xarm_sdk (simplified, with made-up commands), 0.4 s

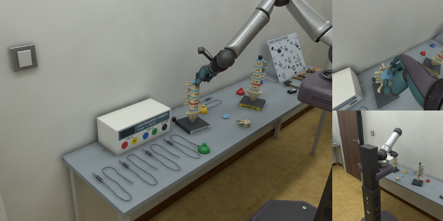R 591 259 237, 40 33 -85, 63 -78 0, 21, tips 17 22 107, 17 71 107, 6 44 67, -10 41 60, -21 40 55. Base. Camera -308 1357 817, 62 -63 -46, -70 -72 4
arm.set_servo_cartesian([591.1, 259.1, 236.9, -179.8, -31.2, 38.9])
arm.set_gripper_position(184)
arm.move_thumb(17.3, 21.7, 106.6)
arm.move_index(16.8, 71.2, 107.2)
arm.move_middle(6.4, 43.8, 67.1)
arm.move_ring(-10.1, 41.3, 60.3)
arm.move_little(-21.3, 40.4, 54.8)
base.move(0.0, 0.0, 0.0)

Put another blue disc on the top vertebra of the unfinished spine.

arm.set_servo_cartesian([592.0, 259.1, 234.0, -179.8, -31.2, 38.9])
arm.set_gripper_position(163)
arm.move_thumb(17.2, 22.7, 106.6)
arm.move_index(16.8, 70.1, 107.2)
arm.move_middle(6.4, 43.8, 66.3)
arm.move_ring(-10.2, 41.3, 60.3)
arm.move_little(-20.8, 40.4, 54.8)
base.move(0.0, -0.1, 0.0)
